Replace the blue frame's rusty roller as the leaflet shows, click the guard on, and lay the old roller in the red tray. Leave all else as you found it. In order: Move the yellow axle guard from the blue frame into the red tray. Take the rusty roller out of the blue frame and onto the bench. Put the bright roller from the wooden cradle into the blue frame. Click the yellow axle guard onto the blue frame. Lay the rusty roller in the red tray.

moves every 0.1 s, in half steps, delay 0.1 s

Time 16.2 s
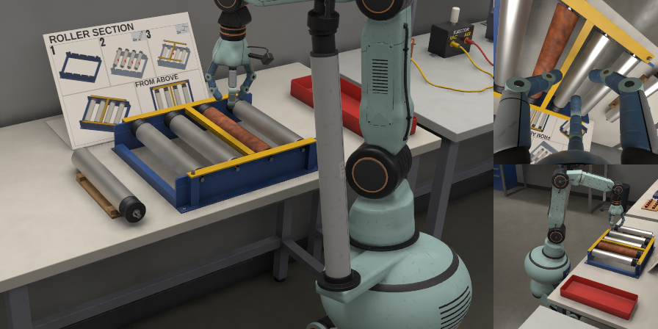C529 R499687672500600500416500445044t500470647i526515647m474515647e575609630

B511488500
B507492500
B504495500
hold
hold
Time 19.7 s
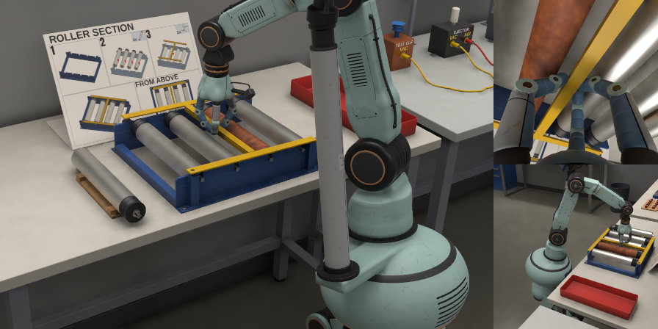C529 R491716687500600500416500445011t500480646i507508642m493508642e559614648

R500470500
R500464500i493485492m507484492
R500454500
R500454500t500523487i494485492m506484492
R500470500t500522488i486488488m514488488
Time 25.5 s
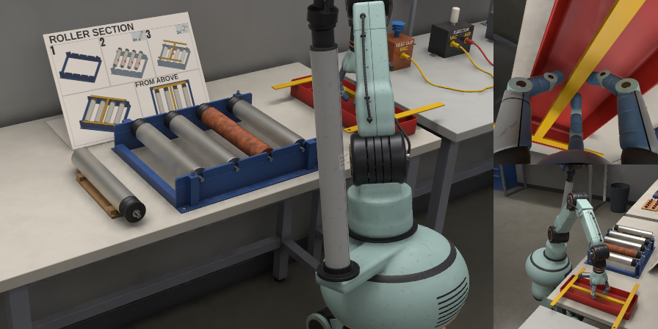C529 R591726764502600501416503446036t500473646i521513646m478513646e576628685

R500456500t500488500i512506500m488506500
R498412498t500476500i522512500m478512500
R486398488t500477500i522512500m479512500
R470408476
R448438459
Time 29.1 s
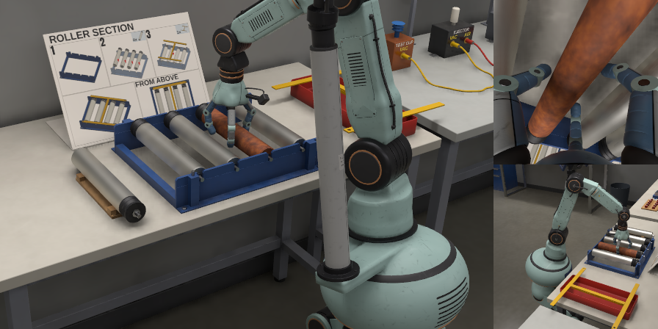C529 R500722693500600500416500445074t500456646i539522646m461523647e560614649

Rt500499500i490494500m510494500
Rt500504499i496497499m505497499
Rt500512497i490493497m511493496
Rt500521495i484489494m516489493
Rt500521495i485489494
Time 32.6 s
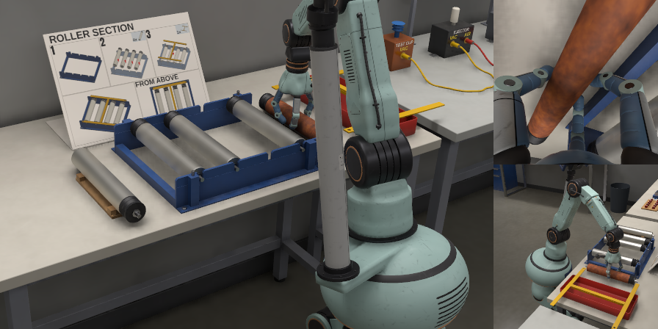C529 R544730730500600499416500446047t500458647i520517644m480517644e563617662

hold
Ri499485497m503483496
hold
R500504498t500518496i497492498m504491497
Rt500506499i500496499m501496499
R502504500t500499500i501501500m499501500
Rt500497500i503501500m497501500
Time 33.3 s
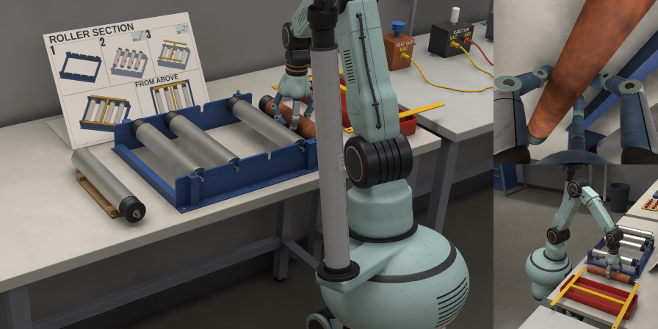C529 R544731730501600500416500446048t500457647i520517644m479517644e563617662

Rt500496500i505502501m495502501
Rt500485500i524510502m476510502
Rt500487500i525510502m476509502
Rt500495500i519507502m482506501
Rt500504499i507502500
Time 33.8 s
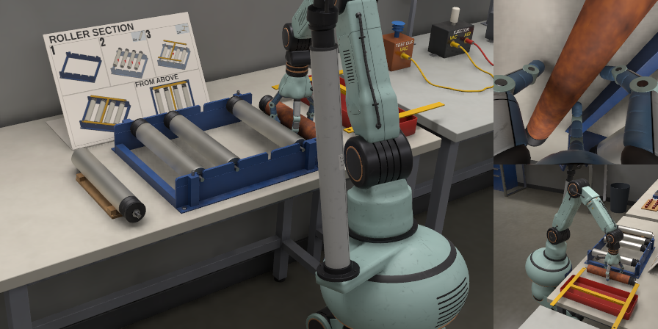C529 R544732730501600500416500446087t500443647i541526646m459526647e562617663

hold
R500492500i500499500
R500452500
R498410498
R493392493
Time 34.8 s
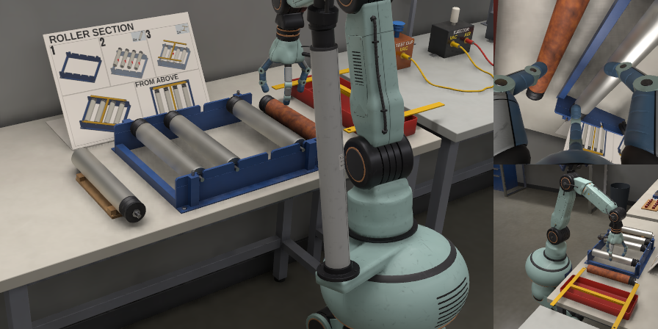C529 R534704721501600501416501446088t500448646i545526646m455526646e567612647

R418500423
R418502423
R416502423
R418502423
R418502423
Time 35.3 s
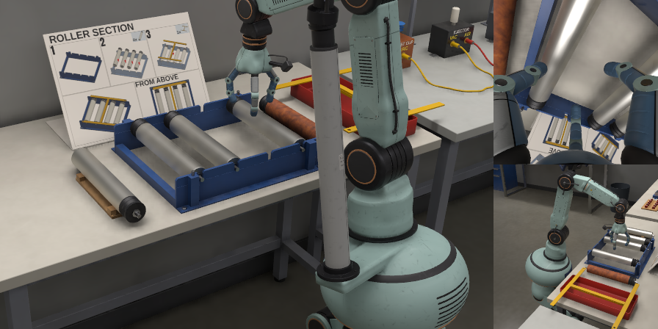C529 R514703702501600501416501446088t500448646i545526646m455526646e569610642

R418502423
R416502421
R416502423
R416502423498500502500
R418502423
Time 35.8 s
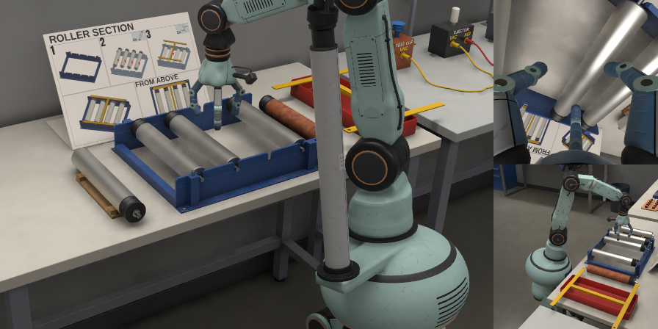C529 R492703681501600501416501446088t500448646i545526646m455526646e565611644

R418502421
R416502421
R416502421
R416502421
R416502421
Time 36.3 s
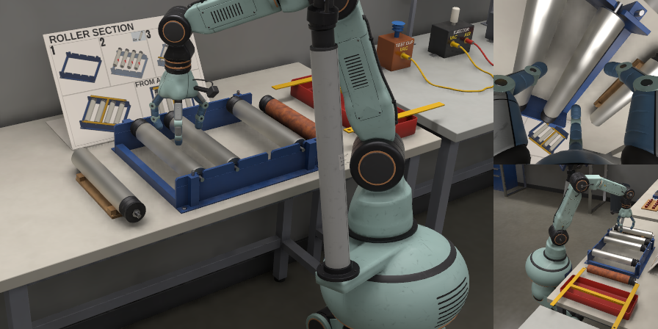C529 R467703657501600501416501446088t500448646i545526646m455526646e551615645

R418502423
R418502423
R418502423
R421504427
R428508434
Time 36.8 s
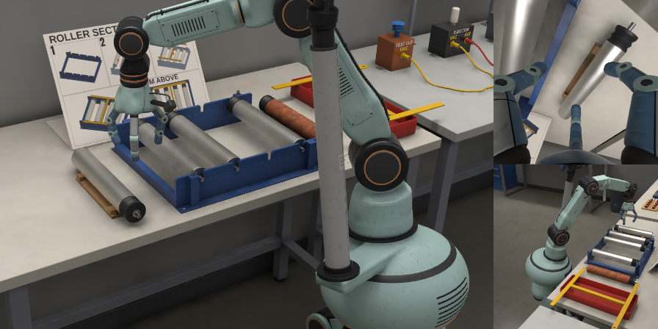C529 R445704636501600500416501446088t500448646i545526646m455526646e533624640

R444520447
R462528463
R481520481
hold
R500500500
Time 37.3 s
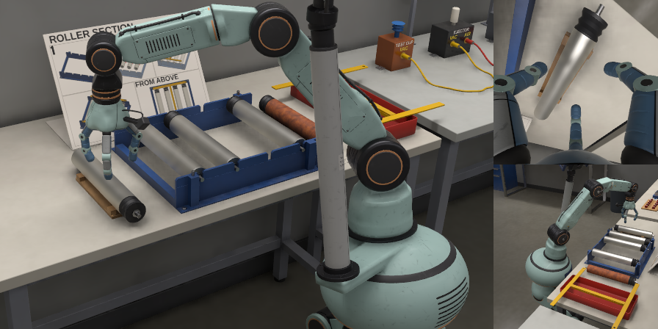C529 R434708626501600500416500446088t500448646i545526646m455526646e520632634

hold
R498504502
R489526520
R477550536
R473560540
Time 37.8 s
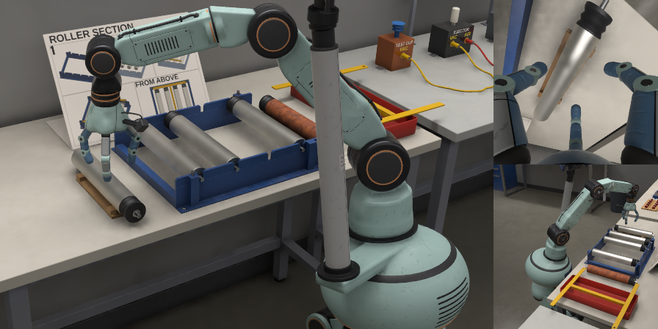C529 R433712628500600500416500446088t500448646i545526646m455526646e519633635

R479556533
R484550527
R487548522
R490540518
R492530511
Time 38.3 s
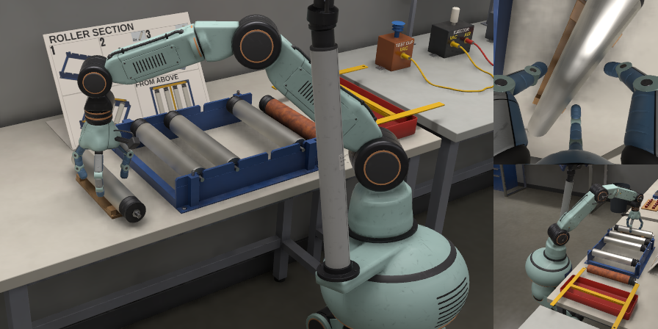C529 R428726636501600500416500446088t500448646i545526646m455526646e512641638

R495516505
R498506502
hold
hold
Rt500506500i495497500m505497500
Rt500512500i490494500m510494500
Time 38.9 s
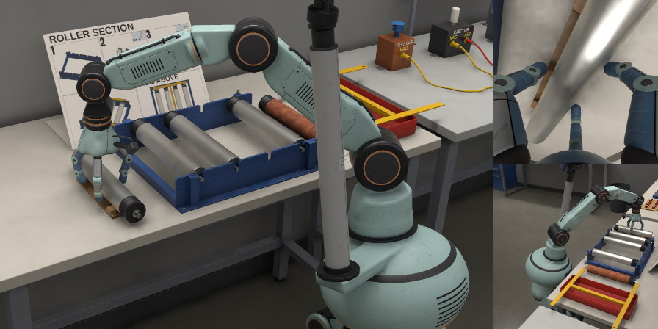C529 R427729638500600500416500446088t500448646i545526646m455526646e511642639

Rt500512500i490494500m510494500
Rt500512500i490494500m510494500
Rt500498500i490494500m510494500
Rt500503499i495497499m504497499
Rt500511497i489493496m511493496
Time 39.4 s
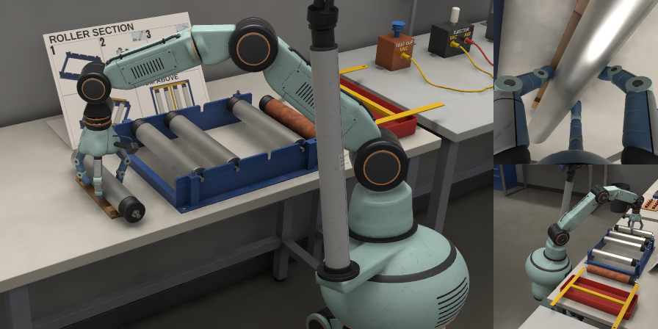C529 R427729638500600500416500446064t500458647i533520647m466520647e511642639

Rt500519496i482489493m518489493
R500498500t500519495i483489493m517489493
R500492500t500522494i483487493m517487493
R500484500i488487495m512487495
R500476500t500522495i489488495m511488495
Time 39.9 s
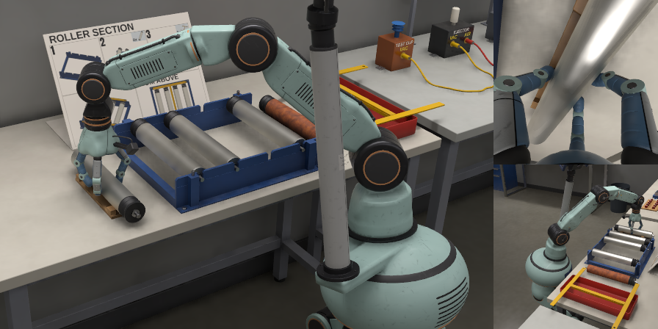C529 R427729637500600500416500446050t500459646i522518644m478518644e511642639

R502470500i490487495m509489496
R500464500
R500466500
R500478500
Rm508487495
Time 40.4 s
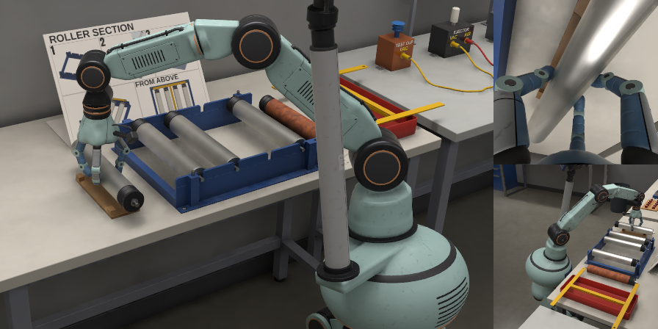C529 R427722638500600500416500446048t500459647i520519644m480518644e512641638

hold
hold
R500450500t500522494i491486495
R502406502
R518398512500510500500
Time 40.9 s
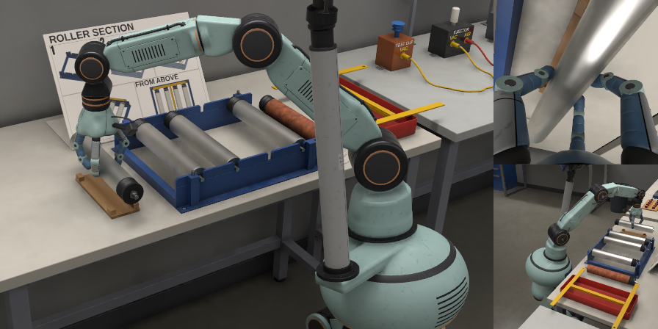C529 R426714638500600500416500446048t500459647i520519644m480518644e513640638

R531420522500524500500
R543450532502540500500
R550476537502554498500
R552492539500562498500
R552496539500564500500
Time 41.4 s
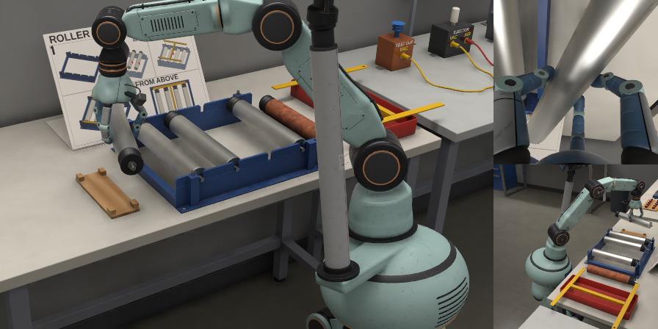C529 R435700644500600500404500472048t500459647i520519644m480518644e522631641

R554496539500562500500i492485495m508486495
R554496539500562498500
R554498539500562498500
R552498537502562498500
R552496539502562498500
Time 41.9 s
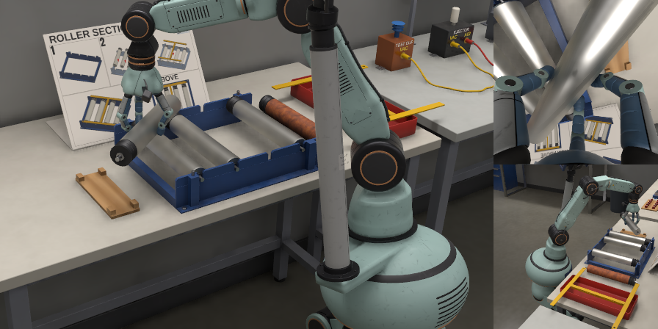C529 R451700656500600500407500536048t500459647i520518644m480518644e535623645

R554496539500562500500
R552496539500562500500
R552496539500562498500
R552496539500562498500
R552496537502562498500
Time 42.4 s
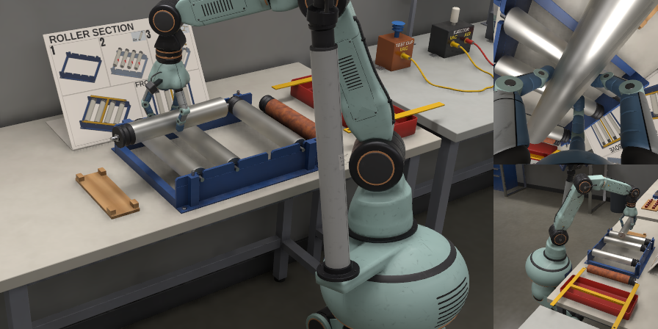C529 R465700666500600500443500582048t500459647i520518644m480518644e547617647

R554498537502562498500i493484494m507486495
R554498539500562500500
R552496539500562500500
R552496537500562498500
R552498537500562498500
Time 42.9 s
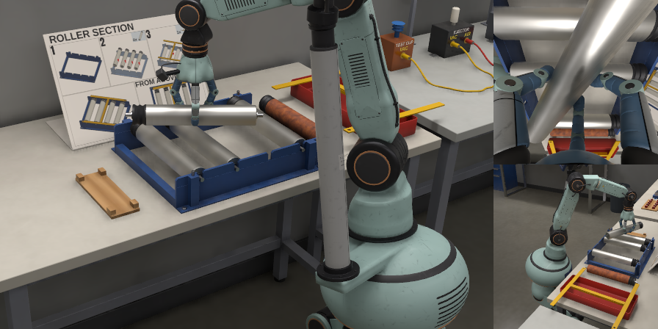C529 R479700677500600500499500600047t500458647i520518644m480518644e557614646

R552496539500562500500
R552496539502562500500
R552496539502562498500
R552498537500562498500
R552500537500562500500
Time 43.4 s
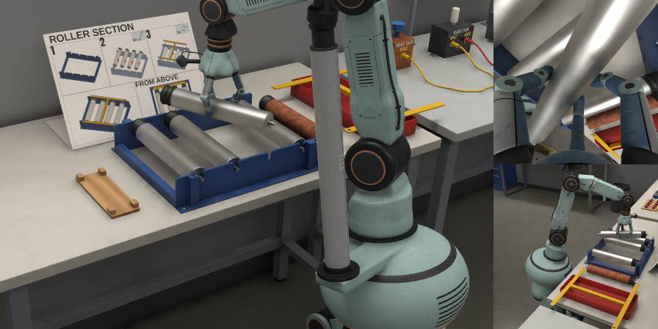C529 R494700688501600500555500583047t500458647i520518644m480518644e564612645

R550512535500554500500i490488495m509489495
R545524532500546498500
R529534522502528498500
R516538512502510500500
R507524503
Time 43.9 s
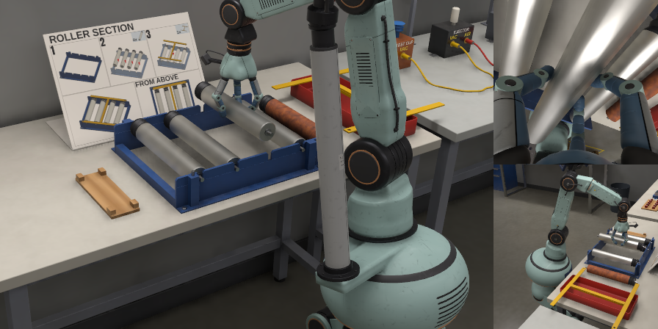C529 R505707696501600500583499555047t500459647i520518644m480518644e567611644

R502506500
hold
hold
R500504500
R500514500502498502500
R500522500
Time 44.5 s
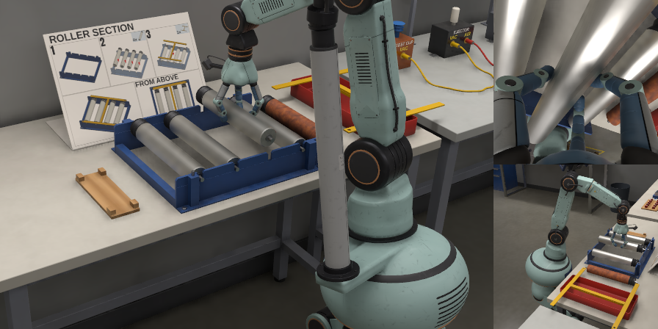C529 R505709696501600500583499555047t500459647i520518644m480518644e566611644

R500526500500500502500
R500526500
R500522500
R500520500
R500520500i491486494m509488495
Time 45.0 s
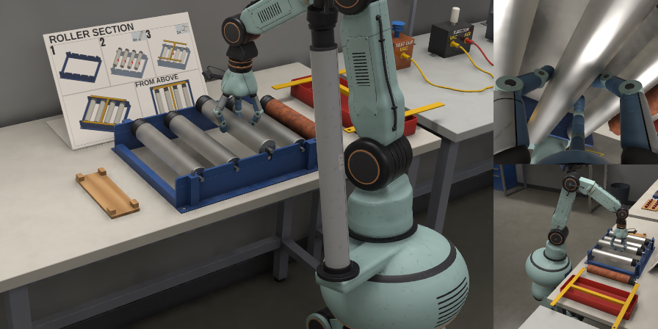C529 R505717696500600501583500556047t500459647i520518644m480518644e564612646

R500520500
R500518500
hold
R500500500
hold
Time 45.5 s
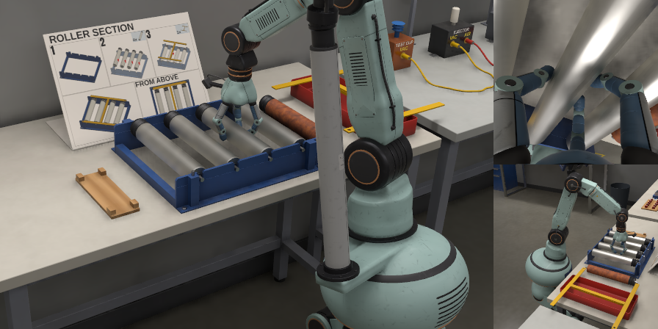C529 R505722696500600501583500556047t500459647i519518644m481518644e562613648

hold
R500502500t500511498i495494498m504494498
Rt500500499i499500500m501500500
Rt500498500i502501500m498501500
Rt500496500i504501500m496502500
Rt500491500i517506501m484506501
Rt500490500i521508502m479508502
Rt500496500i519504502m483504502
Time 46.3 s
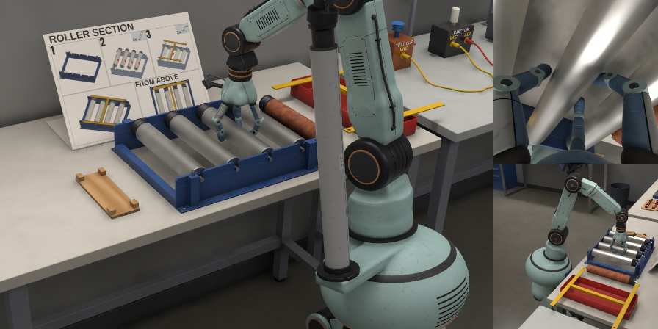C529 R505722696499600501583500556064t500451647i528522645m473522644e562613648

Rt500503499i509500501m491501501
R502476500t500505500m497498501
R502434502
R514412512
R532418528
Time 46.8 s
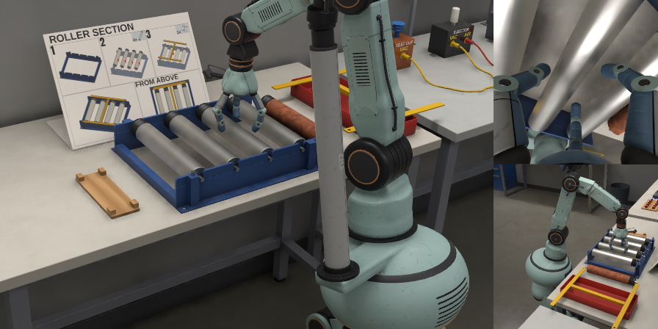C529 R505713697499600501583500556079t500452647i541524646m459524646e565612646

R549442547
R565468561
R573488568
R577496570500500498500
R577498570
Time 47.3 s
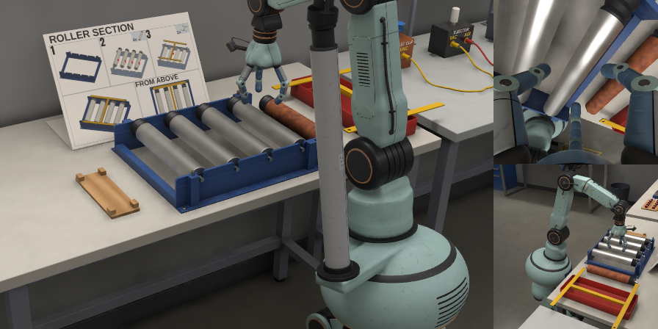C529 R522702711499600500583501556079t500453647i541524646m460523647e569611642

R575500570
R575500570500502498500
R577498572
R577500572
R577500572
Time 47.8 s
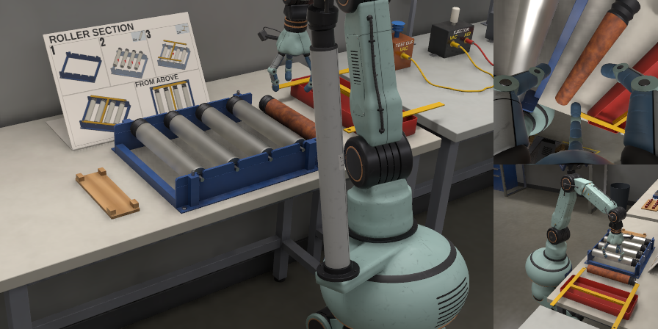C529 R542701731499600500583501555079t500453647i541524646m460523647e567612649

R577500570
R577498570
R575498570
R575500572
R577500572
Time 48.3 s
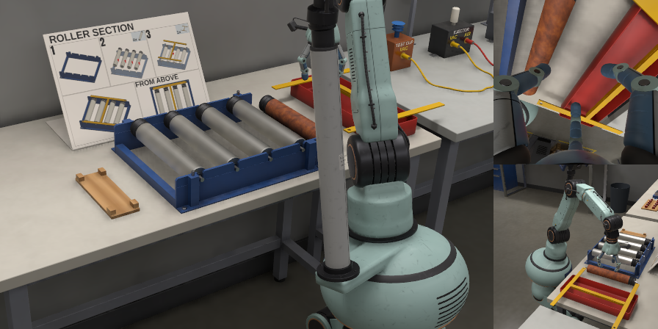C529 R563700750499600500583501555079t500453647i541524646m460523647e568617663

R577498572
R572498566
R568498563
R558498554
R549500545
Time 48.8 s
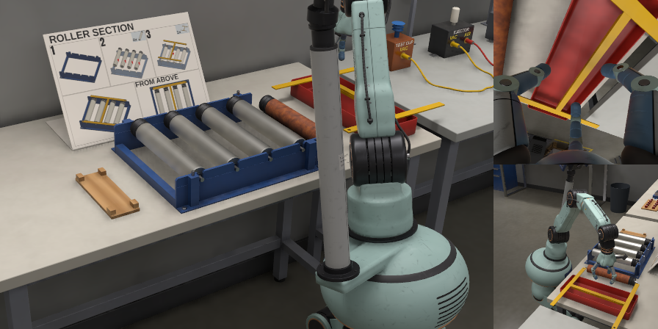C529 R583700768499600500583501555079t500453647i541524646m460523647e574625681

R533500530
R516500514
hold
hold
hold
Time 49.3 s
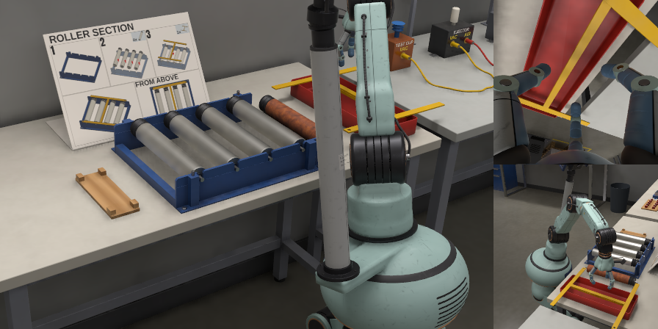C529 R589700773500600500583500555079t500453647i541524646m460523647e578630687

hold
R510534484t500506499i495497500m505497500
R522568469500502500500t500512499i490494500m510494500
R522572469t500512500i490494500m510494500
R515564478t500511500i490494500m510494500
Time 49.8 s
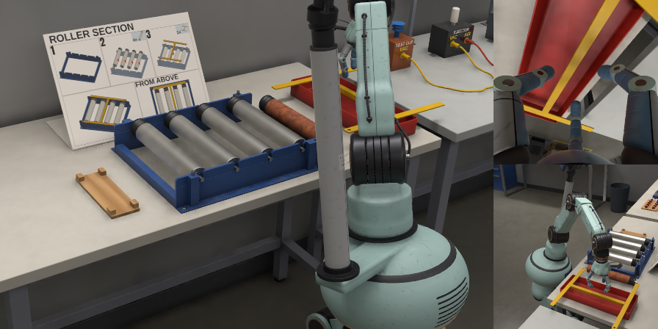C529 R592709769500600500584500554064t500461646i535520646m465520647e578628685

R508560487
R505558493t500505499i494496499m507496498
R504548497t500504500i497498500m504498500
R502534498t500501500i499500500m501499500
R500518498t500507498i492495497m508495497
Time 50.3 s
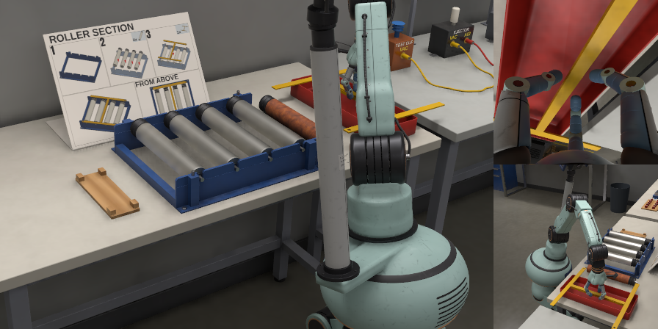C529 R594724767500600500584500554043t500471646i526515646m475514646e578629687

R498506500t500501500i498499500m501500500
Rt500505499i494496498m507496498
Rt500497502i503502502m497502502
Rt500504499i495497499m505497499
Rt500508501i494497502m505497502
Rt500511500i492495501m508495501
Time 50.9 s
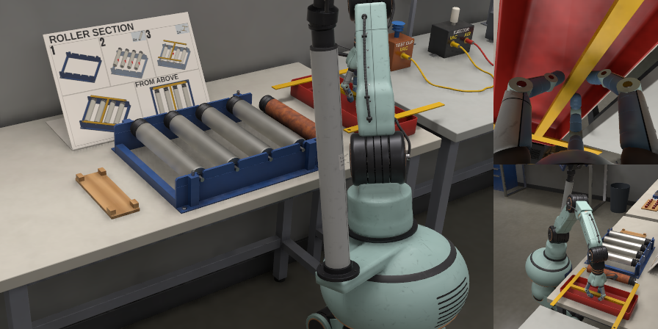C529 R593725767500600500584500554035t500474646i522513646m479512646e578630687

Rt500507501i492495501m507496501
Rt500504498i495497497m505497497
Rt500512493i486491490m514491490
Rt500520487i478486482m522485482
Rt500521488i482487486m519486485
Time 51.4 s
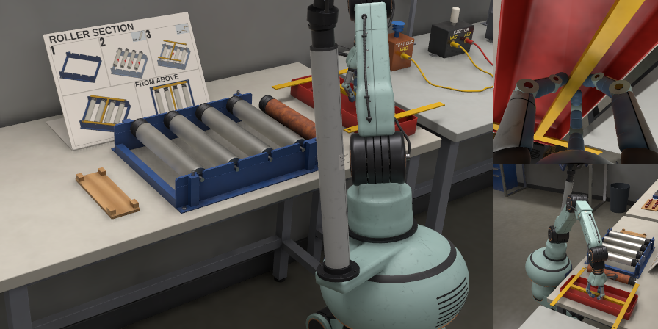C529 R593725766500600500584500554019t500479647i513509645m488509645e578630687

Rt500523488i486486490m514485489
R500494500t500523488i490486492m511485491
R500490500i490485492m511484491
R500488500
R500486500
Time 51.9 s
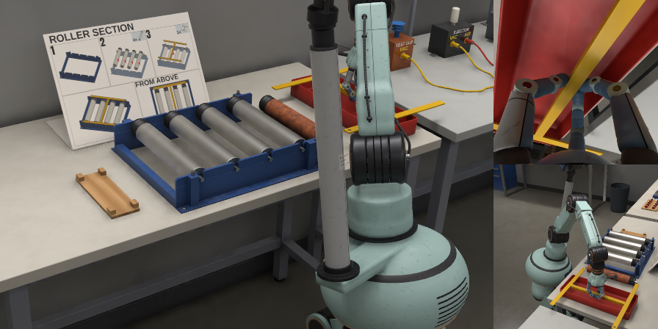C529 R593725767500600500584500554011t500480646i507508642m493508642e578629687

R500480500t500523488i491485491m510484490
R500476500
R500474500i492485492m509483491
R502476500
R502484498t500524487i493485493m508484491
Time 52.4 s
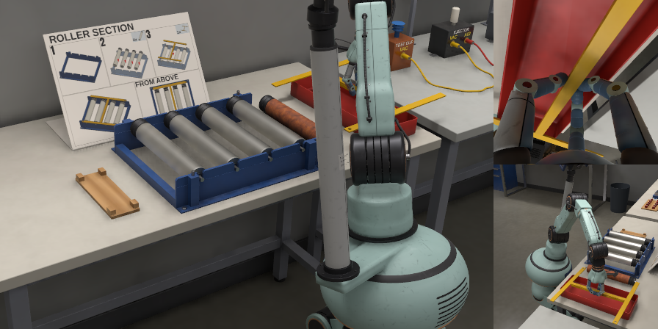C529 R593720767500600500584500554011t500479646i507507642m493507642e578628686

hold
Rt500525486i494485493m507484491
hold
R498490500i495485493m506483492
R496452499
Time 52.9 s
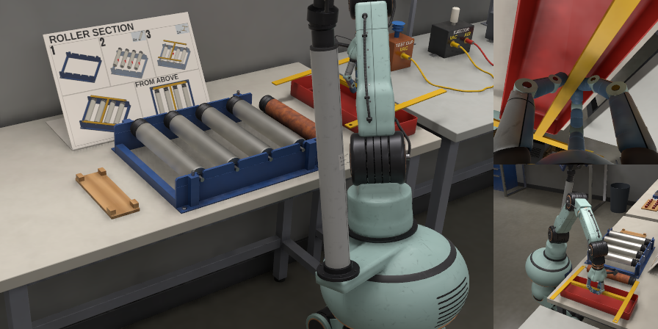C529 R594718766500600500584500554011t500479646i507506642m493506643e578628685

R489416494
R465422471t500526486i496485494m505483493
R438450450498500500500
R420474437496500503500t500526485i498484494m504483492
R414490434
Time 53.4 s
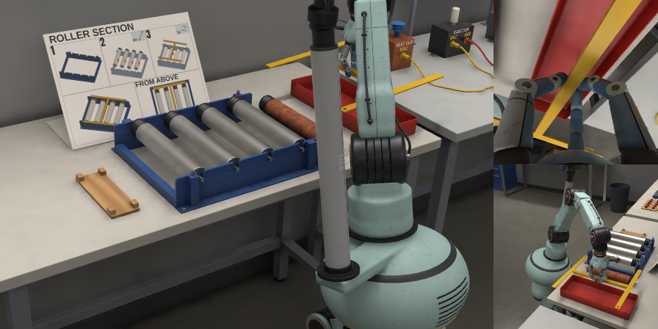C529 R586704761500600500584500554011t500478646i507506642m493506643e574622676

R414498434499500504500
R414498434499500504500
R416498433t500527485i498485495m503483494
R413498432497500505500
R413498432
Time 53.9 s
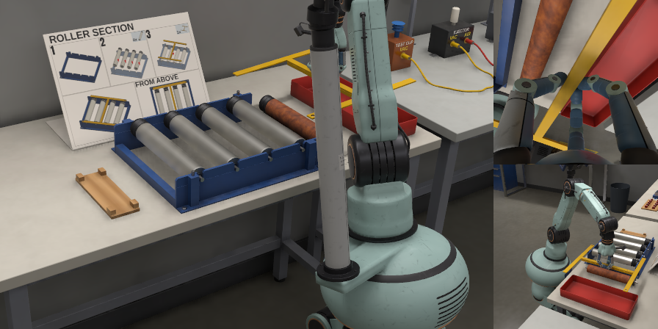C529 R565703744498600499584502554011t500478647i508505642m493505642e568615659

R416498435
R414498434499500504500
R414496434
R414496434
R414498434
